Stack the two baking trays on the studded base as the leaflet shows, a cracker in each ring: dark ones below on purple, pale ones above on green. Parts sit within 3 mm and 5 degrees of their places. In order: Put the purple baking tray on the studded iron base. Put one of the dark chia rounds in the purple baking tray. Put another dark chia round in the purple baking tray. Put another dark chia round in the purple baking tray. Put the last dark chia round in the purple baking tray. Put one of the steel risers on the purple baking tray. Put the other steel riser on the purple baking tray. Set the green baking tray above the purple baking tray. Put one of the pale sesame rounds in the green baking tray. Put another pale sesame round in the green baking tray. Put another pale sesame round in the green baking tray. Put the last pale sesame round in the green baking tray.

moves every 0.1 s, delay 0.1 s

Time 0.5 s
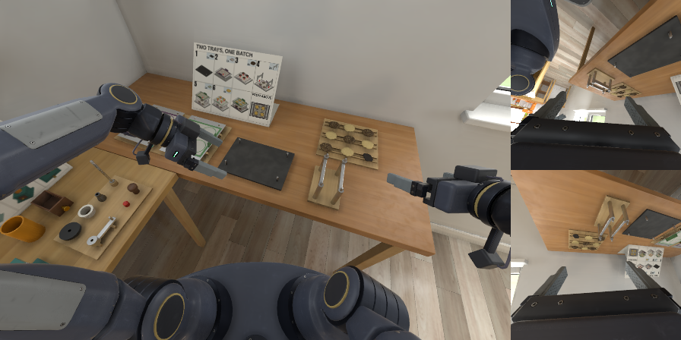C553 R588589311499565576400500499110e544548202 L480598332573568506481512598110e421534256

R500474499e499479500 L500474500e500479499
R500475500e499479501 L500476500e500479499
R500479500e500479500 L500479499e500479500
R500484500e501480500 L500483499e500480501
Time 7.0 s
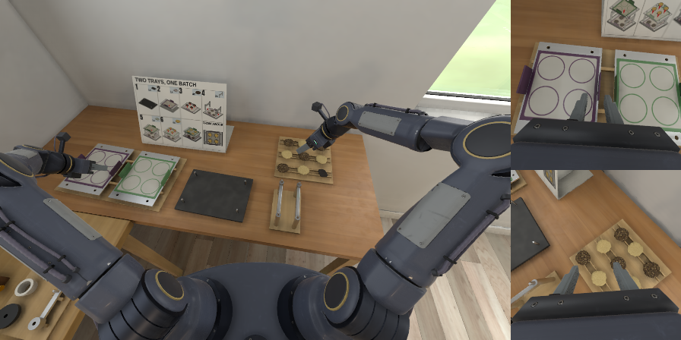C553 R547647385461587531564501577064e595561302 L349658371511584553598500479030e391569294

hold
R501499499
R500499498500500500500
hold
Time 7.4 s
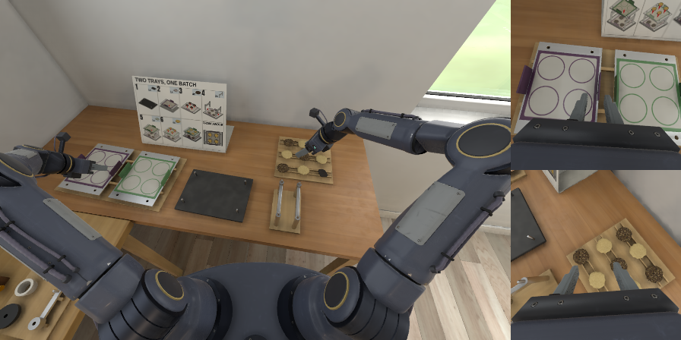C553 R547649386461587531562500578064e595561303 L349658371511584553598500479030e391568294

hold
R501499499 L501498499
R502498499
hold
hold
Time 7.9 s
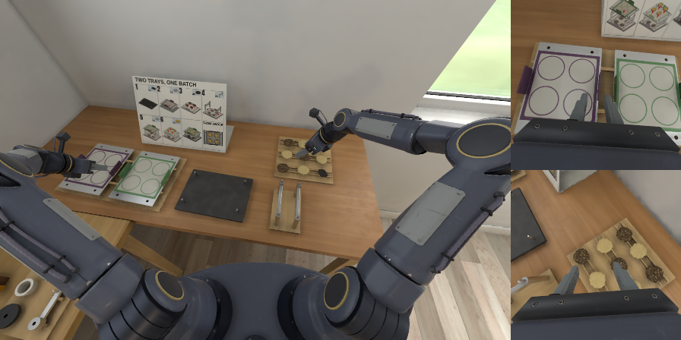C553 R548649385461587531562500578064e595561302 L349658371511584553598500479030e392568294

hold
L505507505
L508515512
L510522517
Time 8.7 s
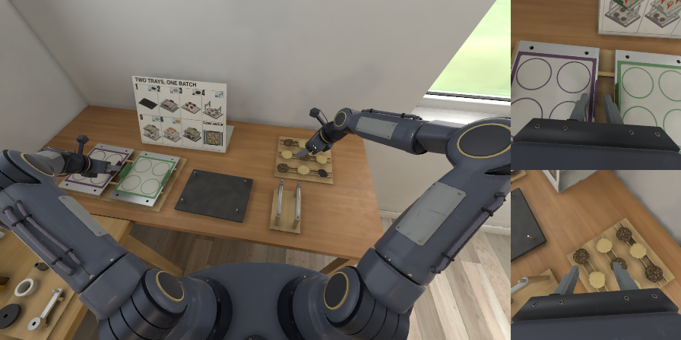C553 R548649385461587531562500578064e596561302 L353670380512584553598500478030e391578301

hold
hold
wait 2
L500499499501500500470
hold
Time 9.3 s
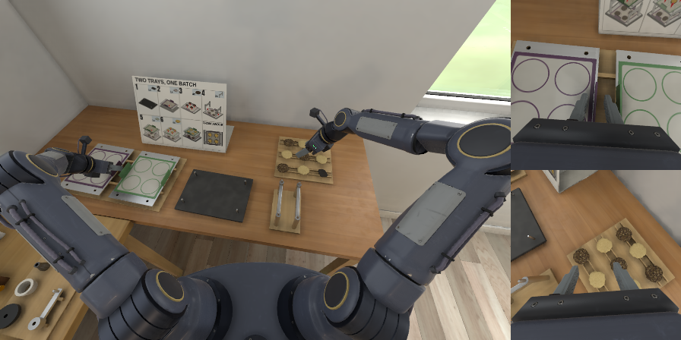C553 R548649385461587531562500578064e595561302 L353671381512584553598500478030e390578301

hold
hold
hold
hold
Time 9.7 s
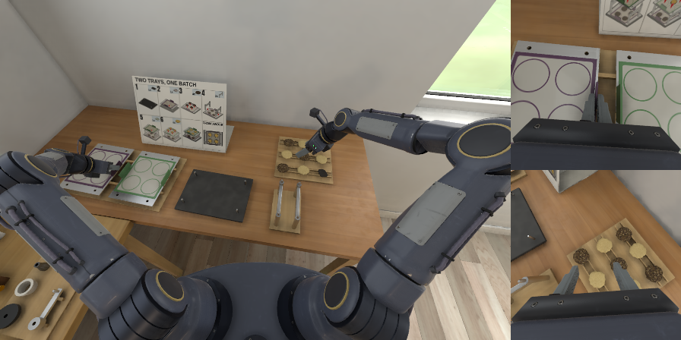C553 R548649385461587531562500578064e595561302 L353671381512584553598500478004e390578301

hold
hold
L502483498499500499500
L505467498498499498500
R501499498 L510456499495496496500
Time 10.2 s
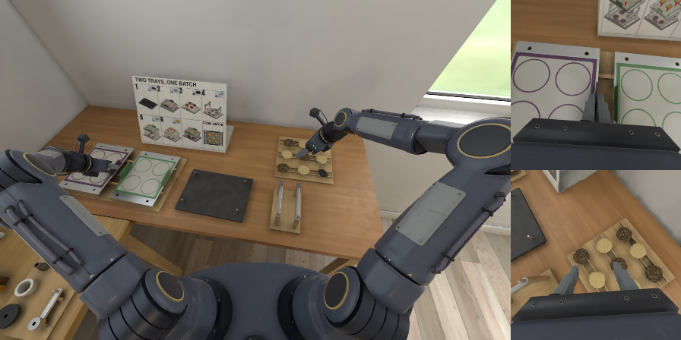C553 R548649385461587531562500578064e596561302 L354665380513584552598497479003e392575300

L517454497492493493500e522476505
L522459497489492491500
L526465497488491491500
L530472497487490493500
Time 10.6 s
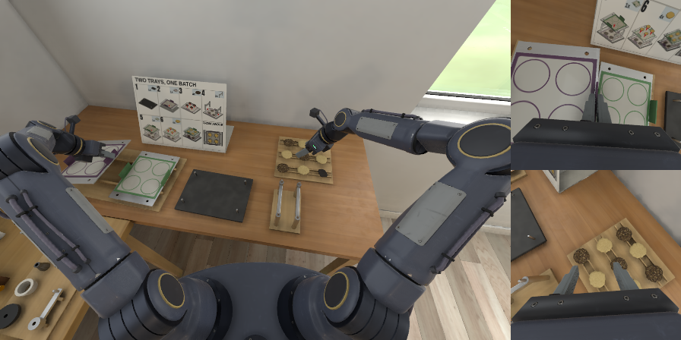C553 R548649385461587531562500578064e595561302 L363648379519590540598482493003e401566302

L534475496487490494500
L537479496487489495500
L538483496487489497500
L539487496487488499500
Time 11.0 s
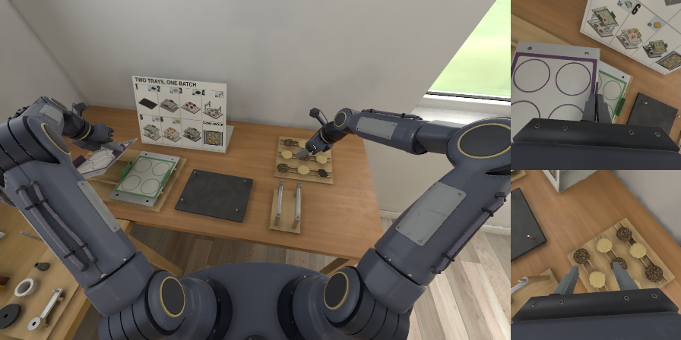C553 R548649385461587531562500578064e595561302 L378639378521595525596475514003e411559304

L539489496487487500500
L538491496488487502500
L539493496488487504500
L539495496489487506500
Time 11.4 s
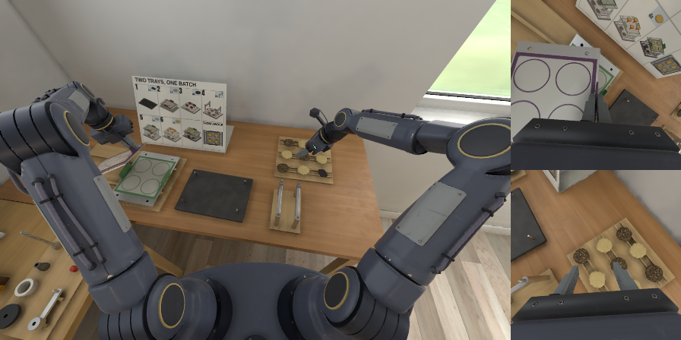C553 R548649385461587531562500578064e595561302 L395636376515598510591482538003e423553305

L539497496491487507500
L538498497492486508500
L538498497493485509500
L538499497495485511500e539496505
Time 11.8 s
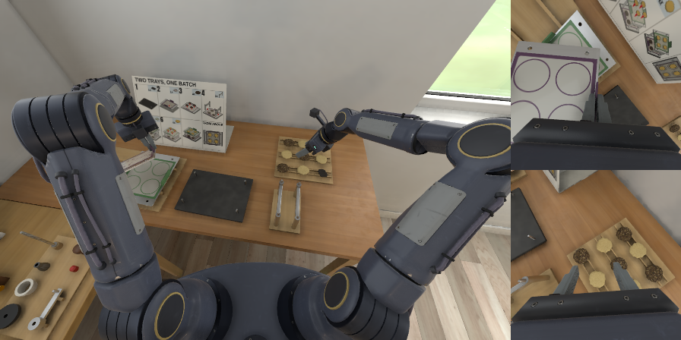C553 R547649385461587531562500578064e595561302 L412635375502600500581498558003e437550306

L537500497496486511500e540498504
L539501497498486511500
L537502498500486512500
L537503498502487513500
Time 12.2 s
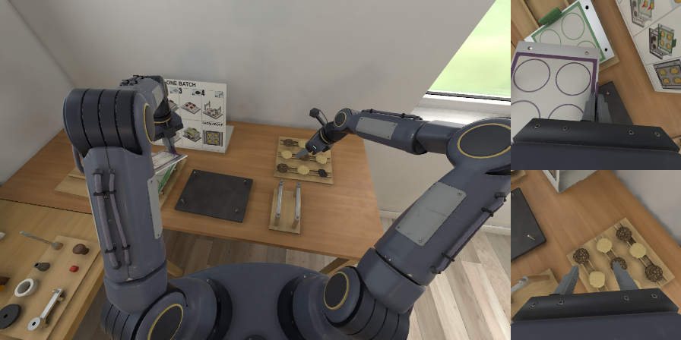C553 R547649385461587531562500578064e595561302 L426636375488599496568511573003e449549306

L537505498503487513500
L535507498504487512500
L535509498505488512500
L534511499507488512500
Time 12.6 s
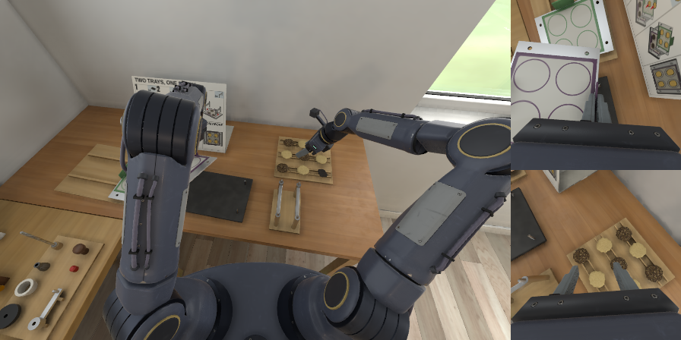C553 R547649385461587531562500578064e595561302 L444640374468595499547517587003e472551304

L533515499509488511500
L531519500510489510500
L528524500510490510500
L524532499510491509500
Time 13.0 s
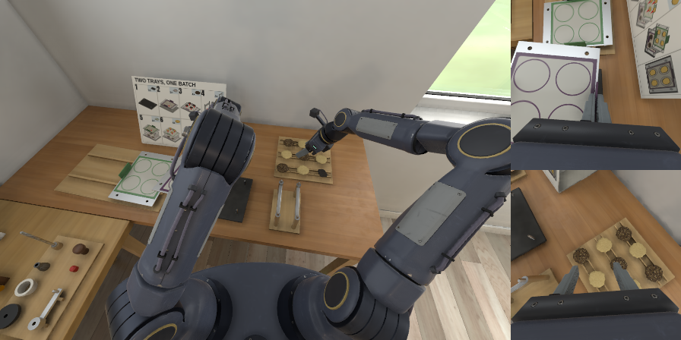C553 R547649385461587531562500578064e595561302 L456647375455589505530510595003e486557303

L519537499509493507500
L510534499506496504500
L504527499
L500515498
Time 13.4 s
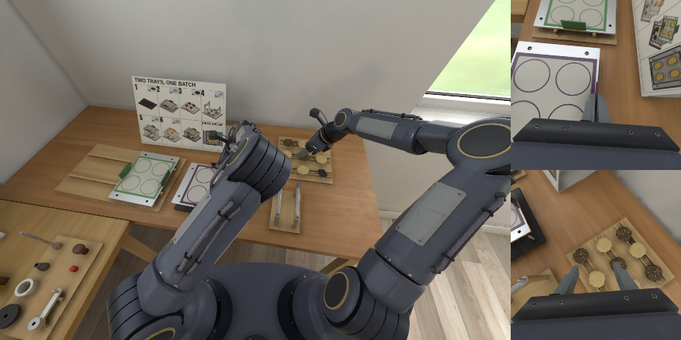C553 R547649385461587531562500578064e595561302 L463662375447584511521500598003e501569302

L499504498499500500500
hold
hold
hold
hold
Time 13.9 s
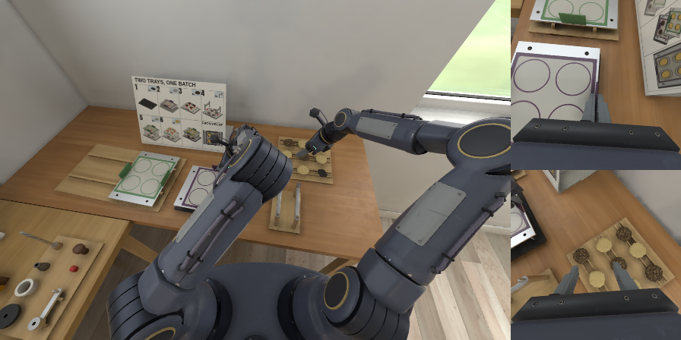C553 R547649385461587531562500578064e595561302 L463665375447584511521500598003e502572303

hold
L498498499
hold
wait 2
L500503499499499501500
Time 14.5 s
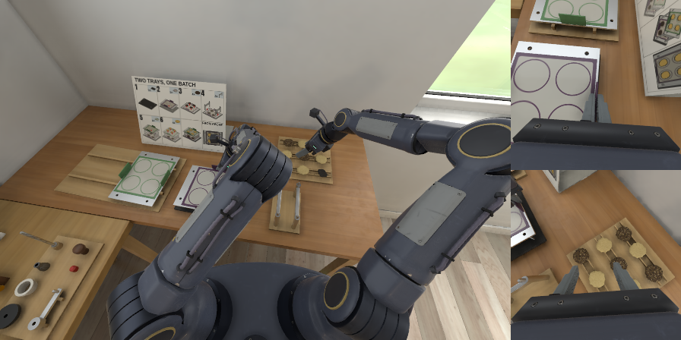C553 R547649385461587531562500578064e595561302 L463665375447584511521500598003e502572303

L500508499
L500510500499500501500
L500509499
L499504498
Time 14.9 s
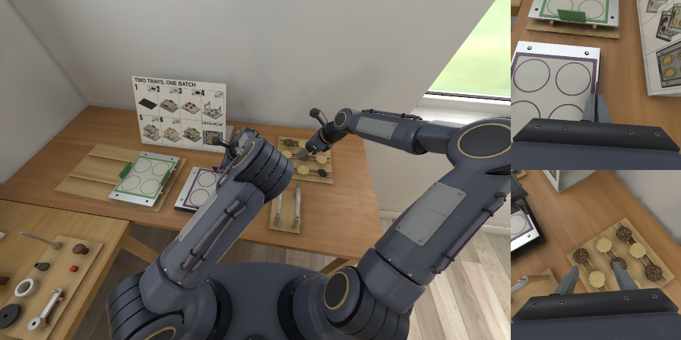C553 R547649385461587531562500578064e595561302 L464669375446583511520501598003e503575305

hold
R499499499 L499499499
hold
hold
L499502498
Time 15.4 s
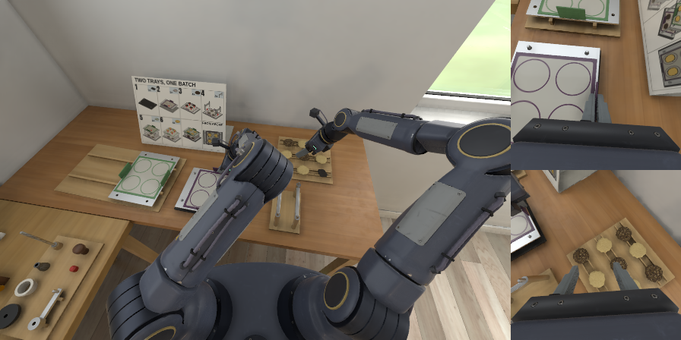C553 R547649385461587531562500578064e595561302 L464669375446584510520501598003e503575305

L499506498
L499508499
L499507499
hold
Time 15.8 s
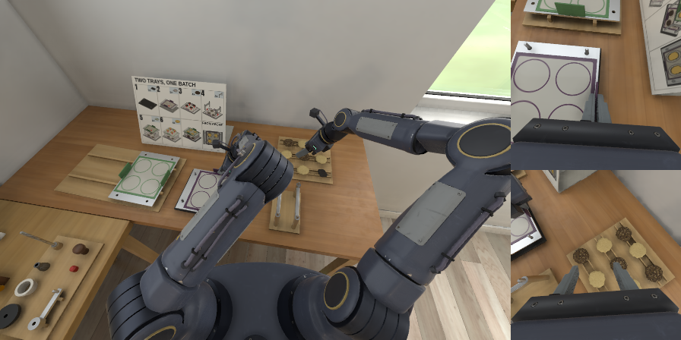C553 R547649385461587531562500578064e595561302 L463672375446584511521501598003e504578306

hold
hold
L499500499500500500525
hold
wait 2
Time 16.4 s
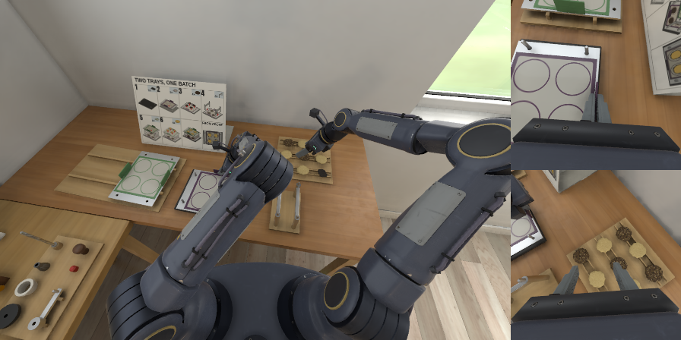C553 R547649385461587531562500578064e595561302 L463673376446584511521500598004e504578306

hold
hold
hold
hold
R486496498 L507486497
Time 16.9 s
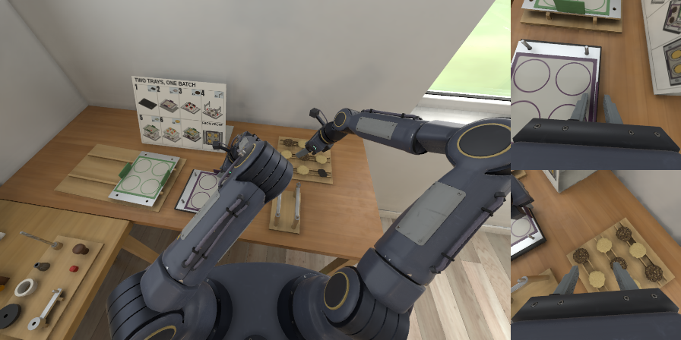C553 R547649385461587531562500578064e595561302 L463673375446584510521501598028e504578306

R473494496 L516473496500503500500e506488484
R464503494499501499500 L520462497500511500500
R462517495 L520456499500519500500
R472530497499501499500 L514453505500525499500
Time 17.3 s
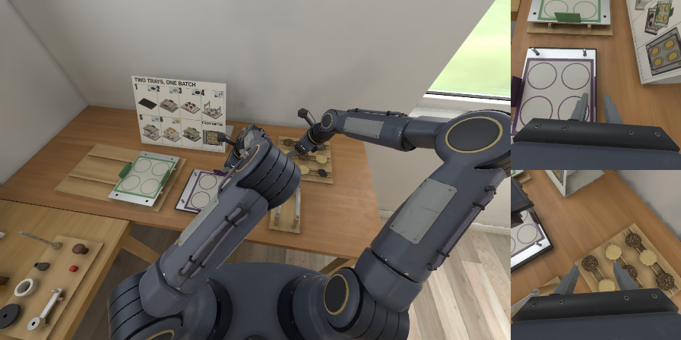C553 R534651384462587530563500578064e588560307 L471658375448584519535501594028e505568297

R484540497 L505452509499528499500
R493536498500501499500 L490458514499529499500
R497527498 L476466519499530499500
R499514498 L465476522499530499500
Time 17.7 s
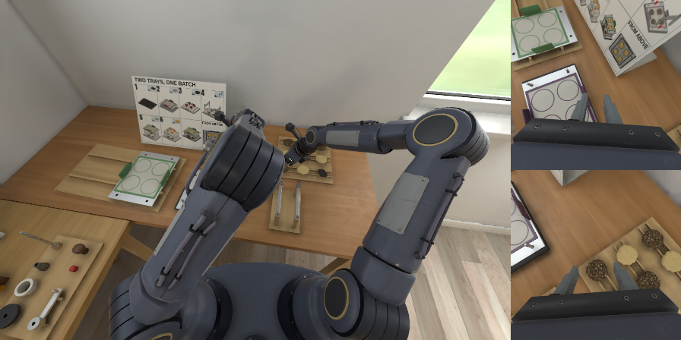C553 R529667383463588530564500577064e584565314 L468640381463585537572501569028e490550291

R499503499 L462486521499528499500
L459491521499529499500
L459494521499529499500
L458496521500529499500
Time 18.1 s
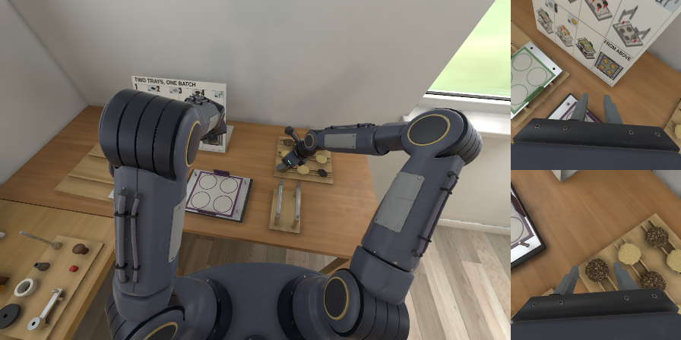C553 R530668383463588530564500577064e584566315 L452636391482586548595501533028e462543297

L458497521500530499500
L458498520499529499500
L461500518500525499500
L468505514500517499500
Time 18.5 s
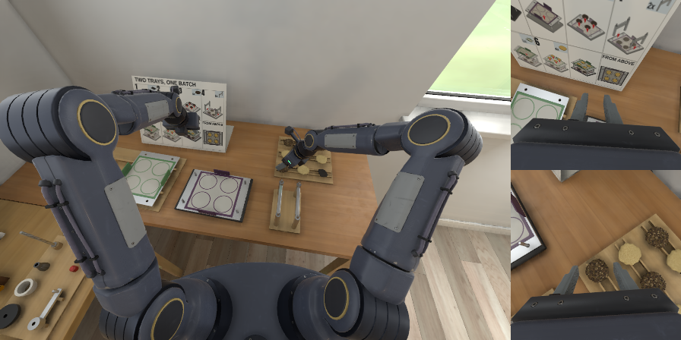C553 R530667383463588530564500577064e584566314 L434635400504587550600500491028e432547301

L478509508500509500500
L489506504
hold
hold
